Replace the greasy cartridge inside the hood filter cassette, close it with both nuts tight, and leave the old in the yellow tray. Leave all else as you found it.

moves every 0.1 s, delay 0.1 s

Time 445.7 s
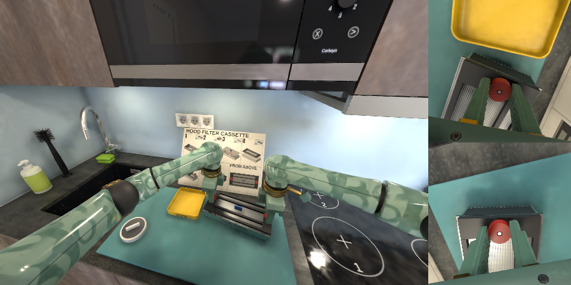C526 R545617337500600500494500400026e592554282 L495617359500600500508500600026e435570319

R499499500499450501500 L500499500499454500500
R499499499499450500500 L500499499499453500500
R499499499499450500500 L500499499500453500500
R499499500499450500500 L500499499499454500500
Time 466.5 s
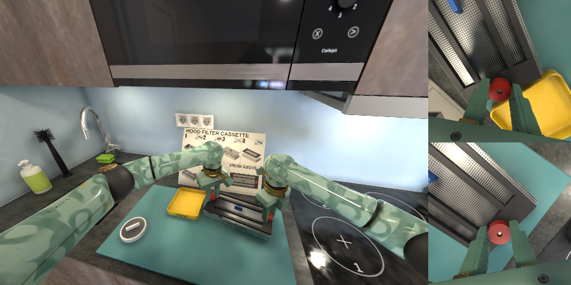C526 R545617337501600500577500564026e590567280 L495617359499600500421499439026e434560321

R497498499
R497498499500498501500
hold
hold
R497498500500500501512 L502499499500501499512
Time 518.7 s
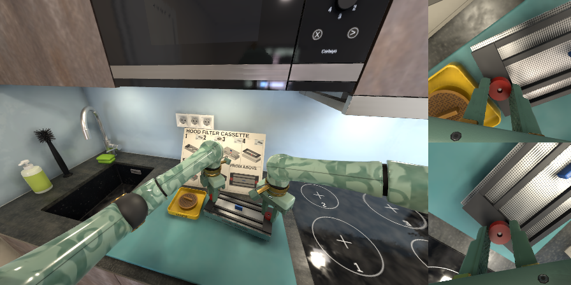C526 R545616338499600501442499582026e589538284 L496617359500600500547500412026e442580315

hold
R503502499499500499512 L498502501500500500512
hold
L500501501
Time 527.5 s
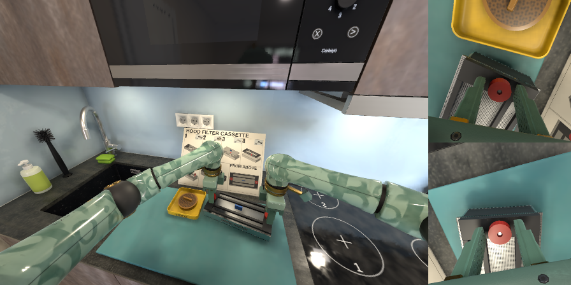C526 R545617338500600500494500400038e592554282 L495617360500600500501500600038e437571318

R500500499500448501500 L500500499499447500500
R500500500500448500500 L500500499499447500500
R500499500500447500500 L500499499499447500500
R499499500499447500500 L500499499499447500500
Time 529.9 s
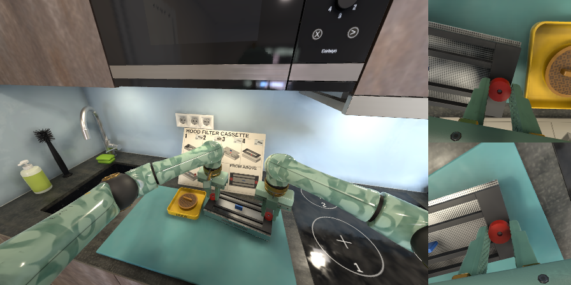C526 R545617338500600500577500436027e592560282 L496617360500600500419500559026e436568319

R500500499501553499500 L500500499500553500500
R500500499501553499500 L500500499501552499500
R500500499501553500500 L500500499501552499500e503511497
R500500499501552500500 L500500499501553500500
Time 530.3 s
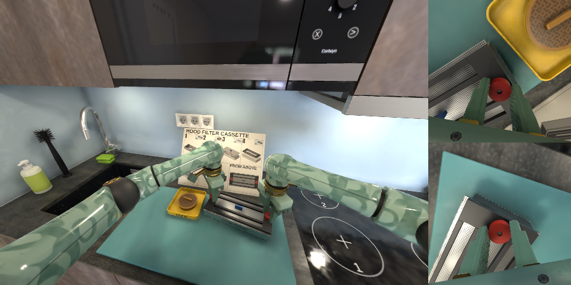C526 R545617338500600500520500402027e592557282 L496617360500600500474500596026e436570319

R500501499501553499500 L500500500501553500500
R500501499501553499500 L500500500501553500500
R500501499501553499500 L500500500501553500500
R500501499501553499500 L499500500501553499500
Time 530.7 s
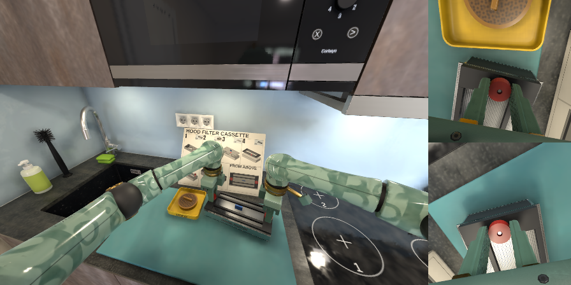C526 R545617338500600499438499421027e592551283 L496617360499600499557501582026e438573318

R501501499502553499500 L499500500501553499500
R501501499501552498500 L499500500501552499500
R501501499501553498500 L499500500501552499500
R501501499501553498500 L499500500501553499500e503510496
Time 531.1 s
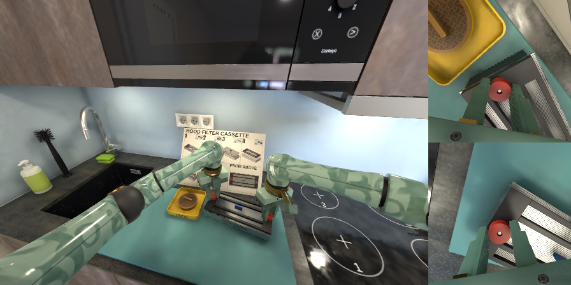C526 R545617338499600500401499486027e591547283 L496617360499600499598501520026e440575317

R502501499501553498500 L499500500501553499500
R502501499500553498500e495484502 L499500500501552499500
R502501499500553498500 L499500500501553499500
R502501499500553498500 L499500500501553499500
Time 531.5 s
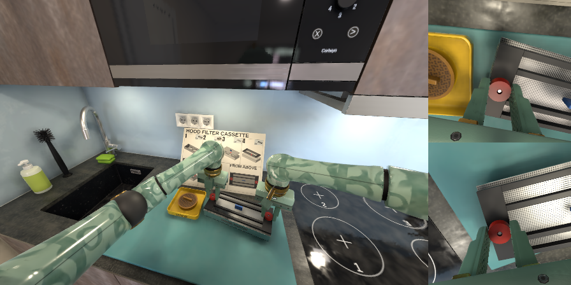C526 R545617338499600500414499552027e591542284 L496617360499600500589500454026e441578316

R503501499500549498500 L499500500500549499500
R503501498500531498500 L498500500500531500500
R503501498500512498500 L498500500500512500500
hold
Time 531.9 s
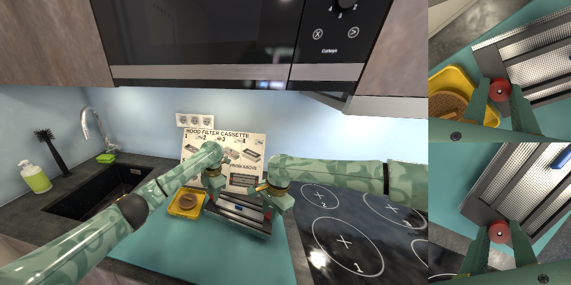C526 R545617338498600501455499589027e589538284 L496617360500600500550500414026e442580314

hold
R503501499499499498511 L498500500500499500512
hold
hold
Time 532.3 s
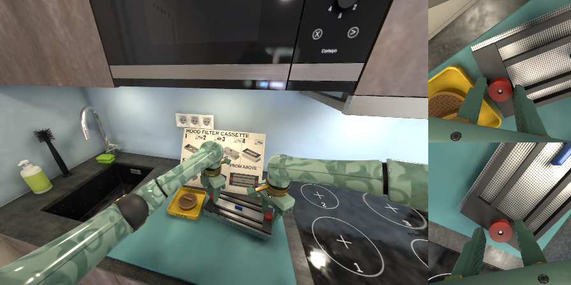C526 R545617338500600500456500590038e589537284 L496617360500600500550500413038e442580314

hold
R499499499500496500500 L500499500500496500500
R499499499500478500500 L500499500500479500500
R500500499500459501500 L500500499500459500500
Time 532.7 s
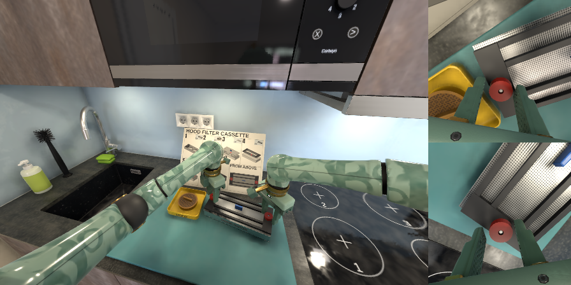C526 R545617338500600500444500583038e589538284 L496617360500600500560500420038e441579315

R500500500499449501500 L500500499500449500500e498497502
R500499500499448500500 L501500499499447500500
R500499500500448500500 L500499499499447500500
R500500500500447500500 L500499499499448500500
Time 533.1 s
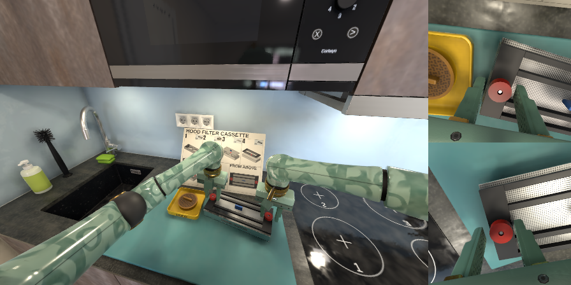C526 R545617338500600500403500523038e591544283 L496617360500600500599500484038e440578316

R499500500499447500500 L500499500500448500500
R499500500499447500500 L500499500500447500500
R500500499499447501500 L500499500499447500500
R500499499499447501500 L500499499499447500500e499496502
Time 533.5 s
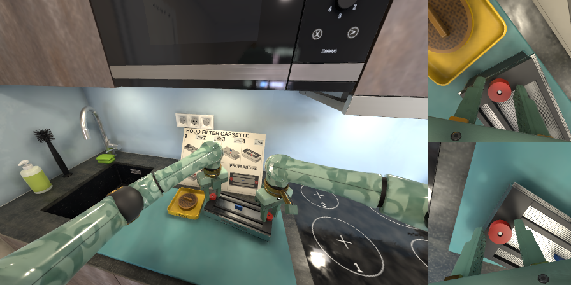C526 R545617338500600500410500457038e591548283 L496617360500600501587500549038e439575317

R500499500499447500500 L500500499499447500500
R499500500500447500500e499508500 L500500499499447500500
R499500500500447500500 L499499500499447500500
R500499499500448500500 L500499499499448501500
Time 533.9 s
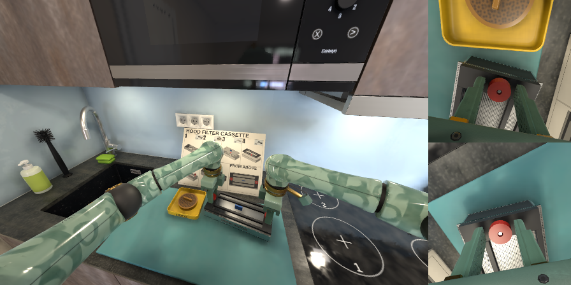C526 R545617338500600500475500403038e592553282 L496617360500600500519500598038e437573318

R500499499499448500500 L500499499499447501500
R500500500499447500500 L500499499500447500500
R499500500499447500500 L500500500500447500500
R499500500499448500500 L500499500499448500500
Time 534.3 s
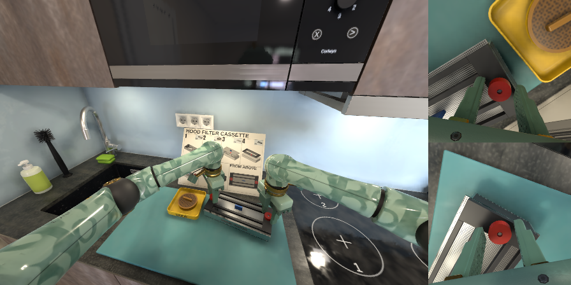C526 R545617338500600500541500409038e592557282 L496617360500600500453500589038e436570319

R499499500500448501500 L500499499499448500500e499496502
R500499500500447501500 L500499499500447500500
R500499499500447500500 L500500499500447500500
R500499500499447500500 L500499499500447500500
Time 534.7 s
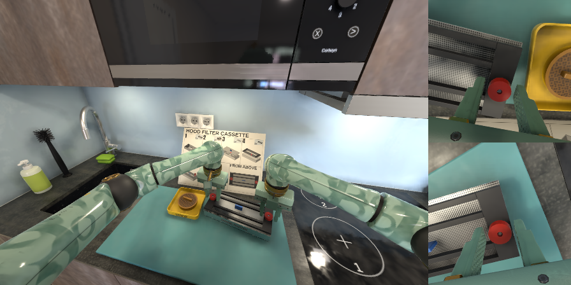C526 R545617338500600500596500472038e591562281 L496617360500600500402500522038e435566320

R499500500499447500500 L500499499499448500500
R500500500500451500500 L500499500499451500500
R500500499500469500500 L500499500500468500500
R500499499500488500500
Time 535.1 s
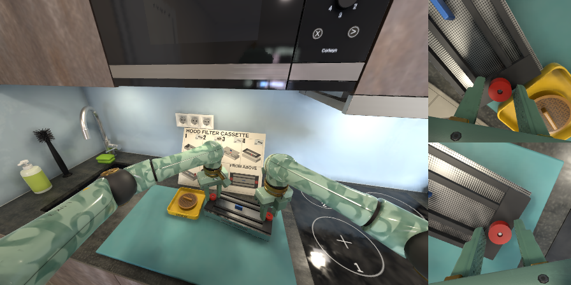C526 R545617338500600500594500535038e590566281 L496617360500600500409500458038e435563321

hold
R500500500500500500476 L500500499500500500476
R500500500
hold
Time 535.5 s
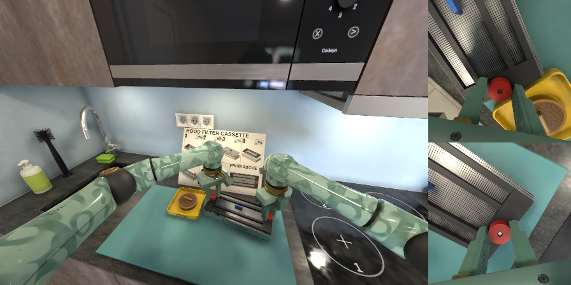C526 R545617338500600500593500537027e590566281 L496617360499600500410500457026e435563321

hold
R500500499500504500500 L500500499500504499500
R500500499500522500500 L500500499500522499500
R500500499501541500500 L500500500500541500500
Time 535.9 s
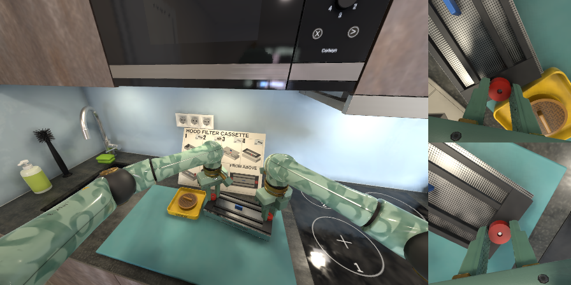C526 R545617338500600500597500525027e590565281 L495617360500600500405500469026e435564320

R500500499501551500500 L500500500500551500500
R500500499501552500500 L500500500500553499500
R500500499501553499500 L500500500501553499500
R500500499501553499500 L500500500501552499500e502511497
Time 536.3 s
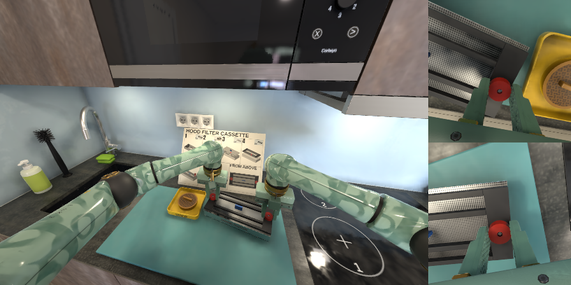C526 R545617338500600500592500461027e591562281 L496617360499600500406500533026e435566320

R500500499500553500500 L500500500500552499500
R500500499500553500500 L500500500500553500500
R500500499501553499500 L500500500501553499500
R500501499501553499500 L500500500501552499500
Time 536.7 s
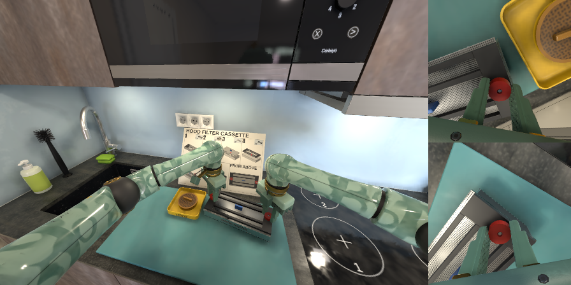C526 R545617338500600500529500404027e592557282 L496617360500600500464500593026e437570319

R500501500501552500500 L499500500501552500500
R500501500501552500500 L499500500501553500500
R500501500501553499500 L499500500501553500500
R500501500501553499500 L500500500501553500500
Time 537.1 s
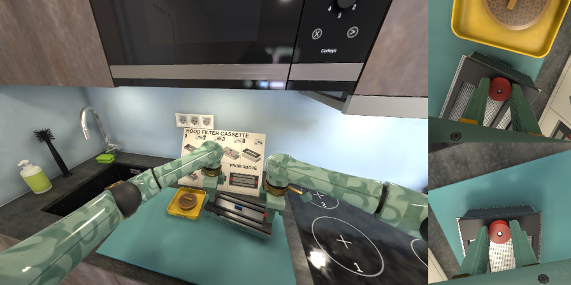C526 R545617338500600499455499411027e592552283 L496617360500600499539501592026e438572318

R500501500501553499500 L500500500501553499500e503510496
R501501500502553499500 L500500500501553499500
R501501500502553498500 L499500500501553499500
R501501500501553498500 L499500500501553499500
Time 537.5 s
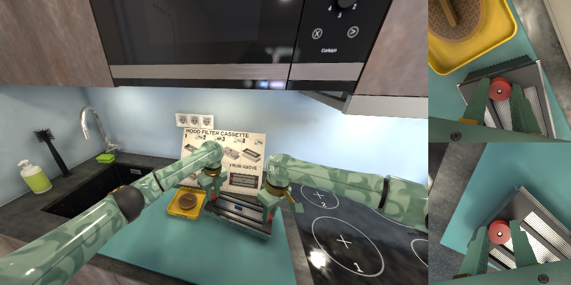C526 R545617338499600500409499459027e592549283 L496617360499600499588501547026e439575317

R502501500501553498500 L499500500501552499500
R502501500501553498500 L499500500501552499500
R502501500501553498500 L499500500501553499500
R503501500501553498500 L499500500501553499500
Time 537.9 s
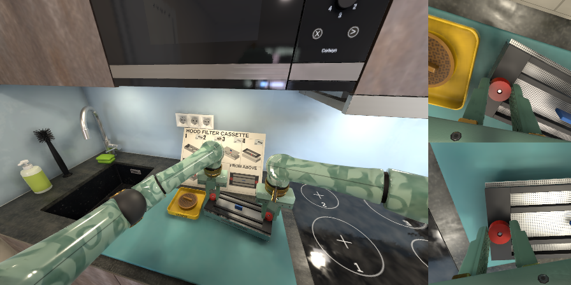C526 R545617338499600500410499543027e591543284 L496617360499600500593501464026e441578316

R503501500500553498500 L499500500501553499500
R503501499500549498500e493485502 L499500500500549499500e504508496
R503501499500532498500 L499500500500531500500
L499500500500512500500
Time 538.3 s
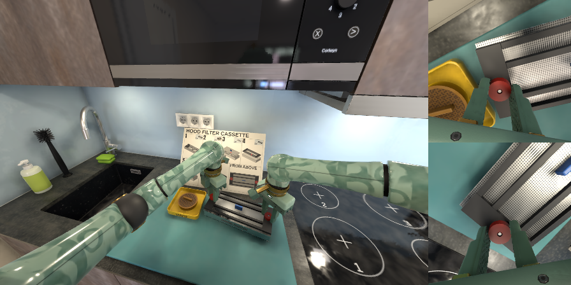C526 R544617338498600501451499587027e590539284 L496617360500600500555500416026e442580315

hold
hold
R503501499499500498511 L499500500500499500511
hold
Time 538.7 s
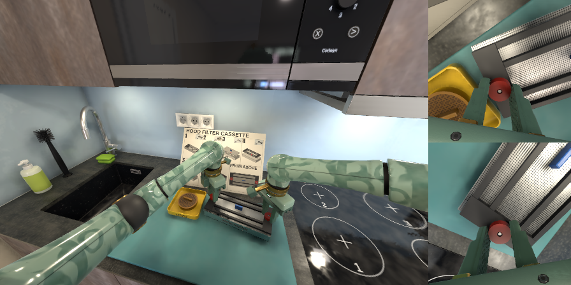C526 R544617338498600501456499590027e589537284 L496617360500600500550500414026e442580314

hold
L500500500
R500499499500496500500 L499500500500496500500
R500499499500478500500 L500499499500479500500
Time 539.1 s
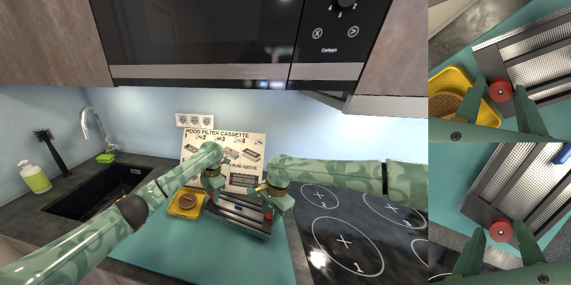C526 R545617338500600500454500589038e589538284 L496617360500600500552500415037e442580314

R500500500500459500500 L500499499500460500500
R500500500499449500500 L500499500499449500500
R499499500499447500500 L500500500499447500500
R499499500499447501500 L500499499500447500500
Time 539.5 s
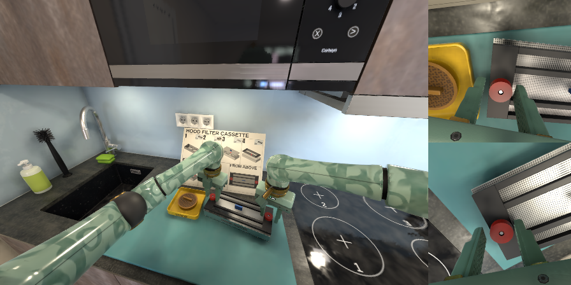C526 R545617338500600500409500541038e591543284 L496617360500600500594500465037e440578316

R500500499499447501500 L500499499500447500500e497497501
R500500499500447500500 L500499499499447500500
R500500500500447500500 L501500499499448500500
R500500500499447500500 L500500500500448500500
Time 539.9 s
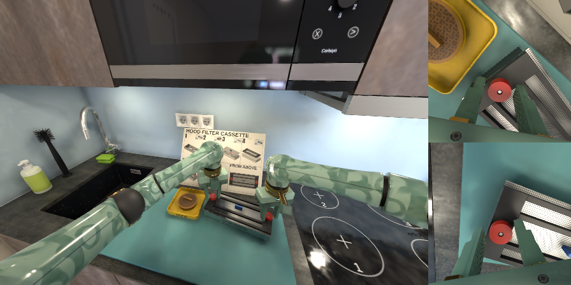C526 R545617338500600500403500475038e592547283 L496617360500600500595500531037e439577316

R500499500499447500500 L500499500500447500500
R499499500499447501500 L500499499499447500500
R499500499499447501500e500508499 L500499499499447500500
R499500500500448500500 L500499499499448500500
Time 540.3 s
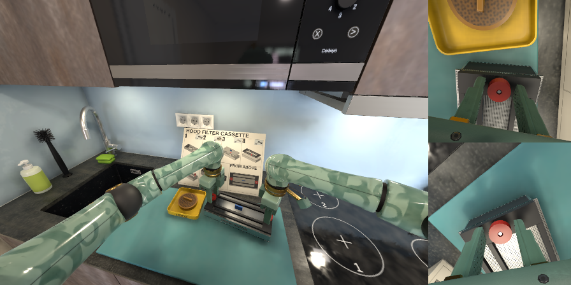C526 R545617338500600499456499410038e592553283 L496617360500600500538500593037e437573318

R499499500500447500500 L500499499499448500500e498496502
R499499499499447500500 L500499499500448500500
R500500499499448500500 L500500500500447500500
R500499500500448500500 L500499500499447500500
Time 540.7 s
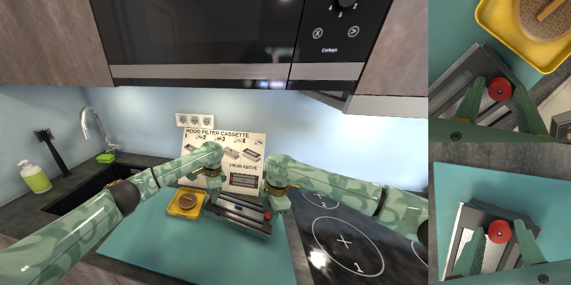C526 R545617338500600500522499402038e592556282 L496617360500600501472499596037e437571318

R500500500500447500500 L499499499499447500500
R500500500499447501500 L500499499499448500500
R500500500499447500500 L500500499499448500500
R500499500500447500500 L500499500499447500500e499495501
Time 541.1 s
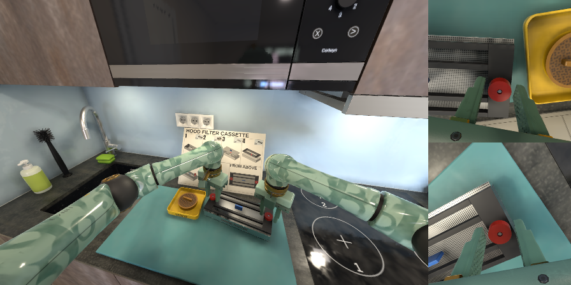C526 R545617338500600500588500453038e591561281 L496617360500600500409500541037e435567320

R499499500500447500500 L500499499500447500500
R499499499499448500500 L500499499500448500500
R500500500499451500500 L500499499499451500500
R500500500500469500500 L500500500499469500500
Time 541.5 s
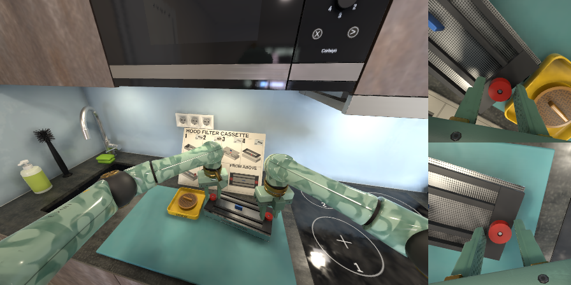C526 R545617338500600500597500526038e590565281 L496617360500600500405500468037e435564320

R500499500500488500500 L500500500500488500500
hold
R499500499500500500476 L499499499500500500476
R499500499
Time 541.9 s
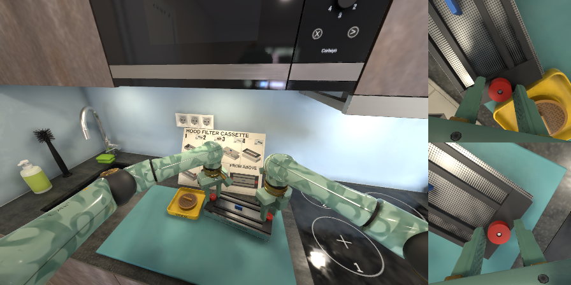C526 R545617338500600500593500536032e590566281 L496617360500600500409500458036e435564320

hold
hold
R500500499500504500500 L500499500500504500500
R500500499501522500500 L500499500500522500500
R500500499501541500500 L500499500501541500500
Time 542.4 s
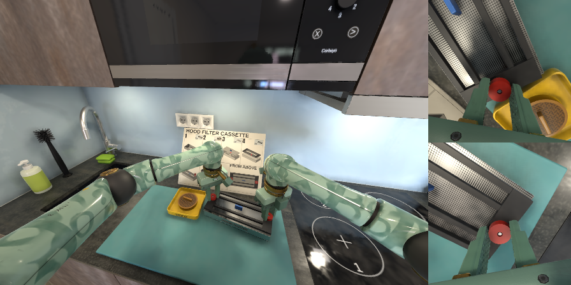C526 R545617338500600500595500531026e590565281 L496617360500600500407500463026e435564320

R500500499501550500500 L500499500501550500500
R500500499501552500500 L500499500501552500500
R500501499501553500500 L500499499501553499500
R500501499501554500500 L500499499501553499500
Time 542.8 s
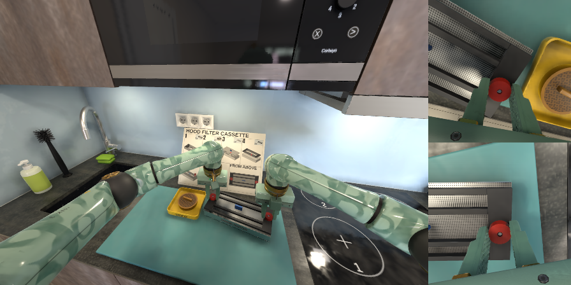C526 R545617338500600500595500470026e591562281 L496617360499600500403500524026e435566320

R500501499500553500500 L500499500501553499500
R500501499500553500500 L500499500500553500500e503510496
R499501499501553499500 L500499500500553500500
R500501499501553499500 L500499500501553499500
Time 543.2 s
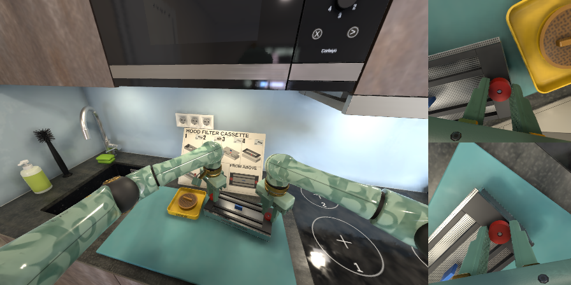C526 R545617338500600500547500412026e592558282 L496617360500600500447500585026e436570319

R500501499501552500500 L500499500501552499500
R500501499501553500500 L500499500501553500500
R500501500501553500500 L499500500501553500500
R500501500501553499500 L499500500501553500500
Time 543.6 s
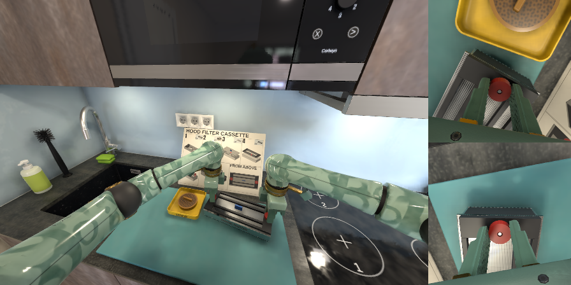C526 R545617338500600500472500404026e592554282 L496617360500600500522500598026e438573318

R500501500501553499500 L499500500501553500500
R501501500501553499500 L499500500501552499500
R501501500501553499500 L500500500501552499500
R501501500501553498500 L499500500501553499500e503509496
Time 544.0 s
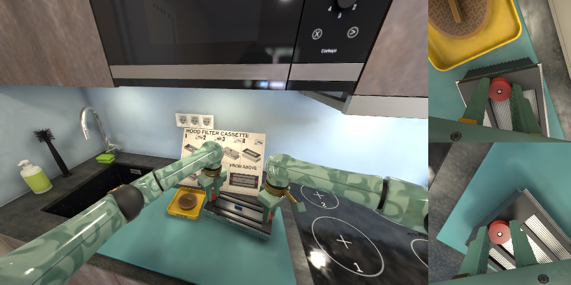C526 R545617338499600499413499451026e592549283 L496617360499600499583501555026e439575317

R502502500501553498500 L499500500501553499500
R502502500501553498500 L499500500501553499500
R502502500501553498500 L499500500501553499500
R503502500501553497500 L499500500501553499500
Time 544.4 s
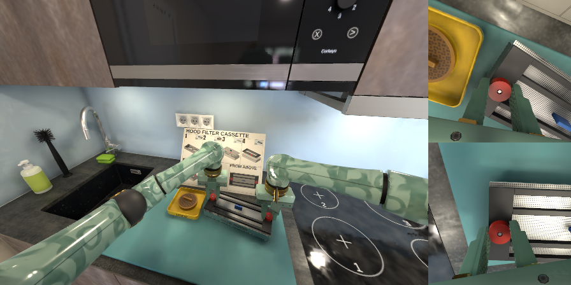C526 R545617338498600500406499534026e591543284 L496617360499600500596501472026e441578316

R503502500500553497500 L499500500501553499500
R504502499500549497500 L499500500500549499500
R504502499500531498500 L499500500500531499500
R504502499500512498500
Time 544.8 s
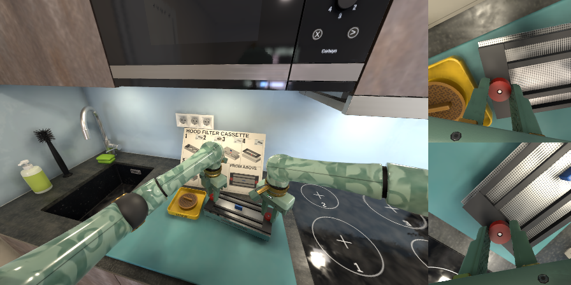C526 R544617338499600501451499587026e590539284 L496617360500600500554500416026e442580315

hold
hold
R504502499499500498512 L499500500500500500511
hold
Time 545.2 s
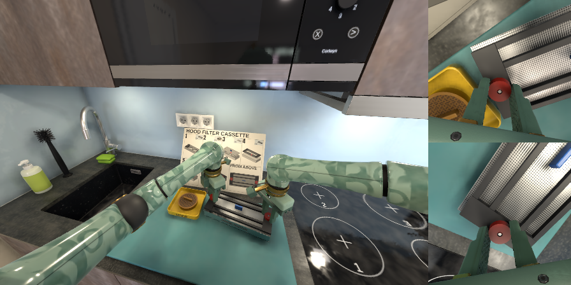C526 R544617338499600501456499590026e590539284 L496617360500600500550500413026e442580315

hold
R499499500500499500500
R499498500500495500500 L499499499500496500500
R500499499500476500500e501502500 L500499500499477500500e501500500
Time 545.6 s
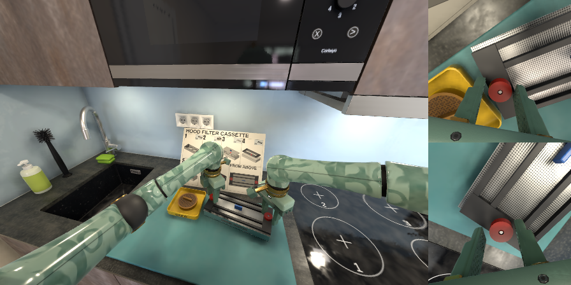C526 R545617338500600500456500590038e589539284 L496618360500600500550500413037e442580314

R500499499500456500500 L501499500499456500500
R500500500499445501500 L501500499500446500500
R500500500499443501500 L499499499500444500500
R499500500499443501500 L500500499499444500500
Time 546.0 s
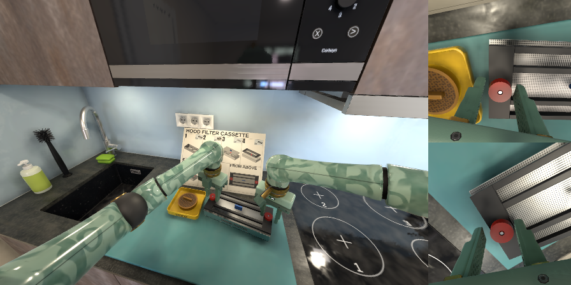C526 R545617338500600500416500555038e590542284 L496617360500600500587500450037e441579315

R499499499500443500500 L500499499499444500500
R500499500500443500500 L500499499499444500500
R499500500499443500500 L500499500499444500500e498496502
R499500500499443500500 L500499500499444500500
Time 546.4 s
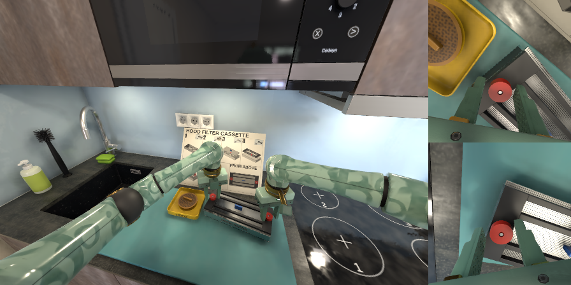C526 R545617338500600500406500465038e592549283 L496617360500600500592500539037e439575317

R499500499499443500500 L500500499499444501500
R500499499499443501500e501508498 L500499499500444501500
R500499500499443501500 L500499499500445500500
R500499500500443500500 L500499499499445500500
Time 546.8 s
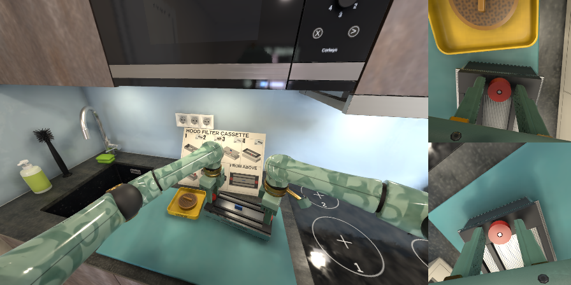C526 R545617338500600500462500407038e592554282 L496617360500600501535500594037e437573318

R499500500500442500500 L500500499499444500500
R500500500500443500500 L500499500499444500500e498496502
R500500499499443500500 L500500500500444500500
R499499499499443500500 L500499500500444500500
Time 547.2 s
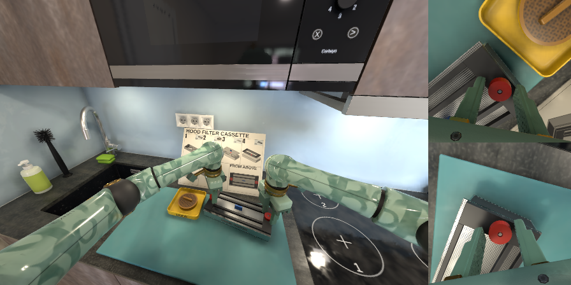C526 R545617338500600500543500410038e592559282 L496617360500600500456500590037e436570319

R499499500499443500500 L500499499499444500500
R500499500500443500500 L500499499499444500500
R500500500500443500500 L500499499499444500500
R500500500499443500500 L500499499500444500500
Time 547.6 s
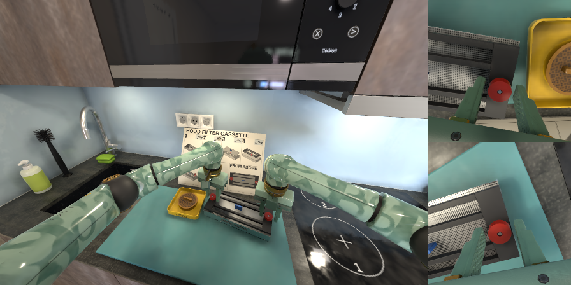C526 R545617338500600500596500472038e591563281 L496617360500600500404500529037e435566320

R499500500499443500500 L500500499500445500500
R499499500499443500500 L500500500499444500500e499495501
R500499500500447500500 L500499500499448500500
R500500499500466500500 L500499499500467500500
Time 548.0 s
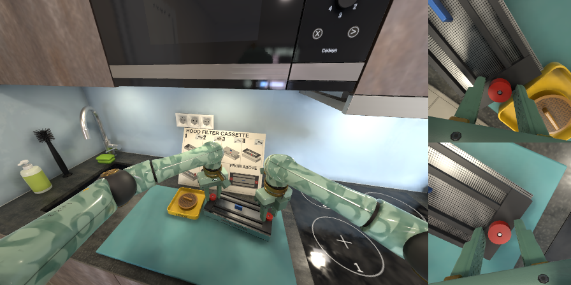C526 R545617338500600500590500543038e590566281 L496618360500600500409500460037e435564320

hold
L500499499500498500500
R499499500500500500476 L500499500500500500476
hold
